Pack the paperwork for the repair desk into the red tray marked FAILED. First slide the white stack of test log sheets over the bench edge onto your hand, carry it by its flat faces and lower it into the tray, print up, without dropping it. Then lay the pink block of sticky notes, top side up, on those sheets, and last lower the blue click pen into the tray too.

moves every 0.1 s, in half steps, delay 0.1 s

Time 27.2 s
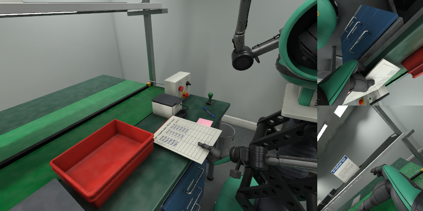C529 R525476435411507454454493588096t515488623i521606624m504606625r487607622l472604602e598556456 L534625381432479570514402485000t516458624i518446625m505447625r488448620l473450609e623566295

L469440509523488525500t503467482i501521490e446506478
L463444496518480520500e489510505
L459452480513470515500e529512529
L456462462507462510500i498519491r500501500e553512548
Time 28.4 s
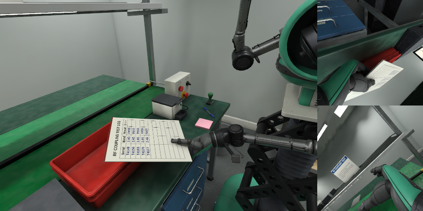C529 R525476435411507454454493588096t515488623i521606624m504606625r487607622l472604602e598556456 L503602363408460502540408498000t517458624i522446626m505446625r487448621l473450609e626577318

L416472542502460479500e385558573
L415470544504462476500e368548576
L415468544506460476500e356530579
L416470542508460477500e348510580
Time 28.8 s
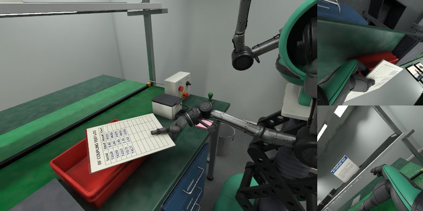C529 R525476435411507454454493588096t515488623i521606624m504606625r487607622l472604602e598556456 L485597370407476474523403505000t517458624i522446626m505447625r487448621l473450609e603589334

L416470542511460478500e347488578
L416472540513462480500e349466575
L415472538513462480500e357444577
L420474535514464482500e382432583
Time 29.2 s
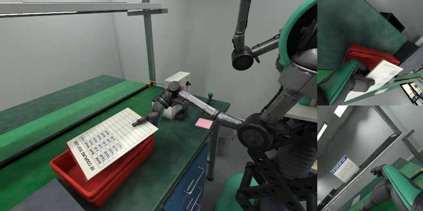C529 R525476435411507454454493588096t515488623i521606624m504606625r487607622l472604602e598556456 L467593378416494446506400502000t517458624i522446626m505446625r487448621l473450609e571587351

L432476531512468484500e408426579
L451482524509478487500
L467486517506486492500
L484492509
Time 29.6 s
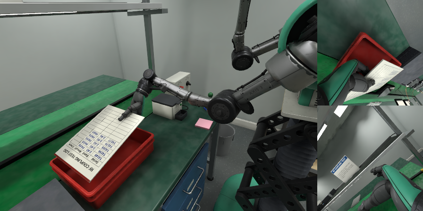C529 R525476435411507454454493588096t515488623i521606624m504606625r487607622l472604602e598556456 L454589384429507430495400495000t517458624i522446626m505446625r487448621l473450609e549572367

L495496504502498499500
L500498500t500467482m499508496
hold
hold
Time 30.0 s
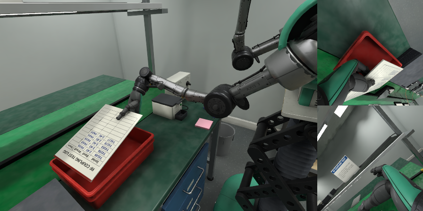C529 R525476435411507454454493588096t515488623i521606624m504606625r487607622l472604602e598556456 L453589384431509428494400493000t516458624i522446626m504447625r487448621l473450609e547568370

L499504498502502499500
L496508495505502496500
L493518491511502495500
L490528488514502492500
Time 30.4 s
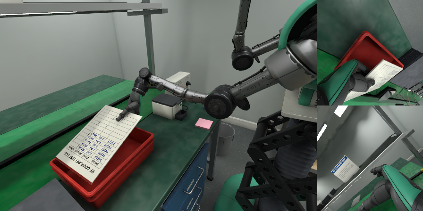C529 R525476435411507454454493588096t515488623i521606624m504606625r487607622l472604602e598556456 L452590384431513429492401490000t516458624i522446626m503447625r487448621l473450609e547569370

L488538487514502492500
L487544485512500492500t499467482i497520490
L490544486510500493500
L493540490507500496500
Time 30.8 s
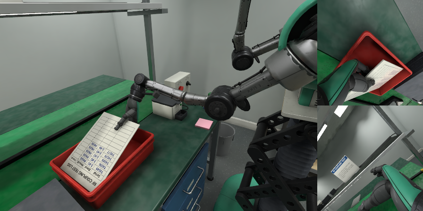C529 R525476435411507454454493588096t515488623i521606624m504606625r487607622l472604602e598556456 L450600381432524431485403480000t516458624i522446625m503447625r487448621l473450609e546569368

L498532494506500498500
L499526496505500496500e497502490
L499518498509502493500e495500491
L500512500512502492500
